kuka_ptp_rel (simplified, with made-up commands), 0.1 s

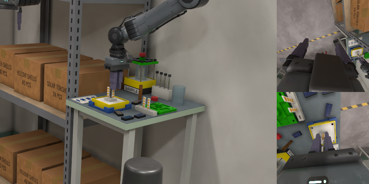R joints -22 24 -37 95 -9 -63 20, 174 -156 878, 1 0 -100, -51 86 0, 16. L joints -3 -9 18 107 -34 -103 15, 393 280 1073, 0 0 -100, 0 -100 0, 94. Torso joints 736. Base. Camera -1610 219 1339, 93 -25 -25, -24 -97 8

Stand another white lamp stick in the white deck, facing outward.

R: PTP_REL {A1 -3.29, A2 1.98, A3 2.03, A4 4.66, A5 -1.13, A6 -1.08, A7 0.63}
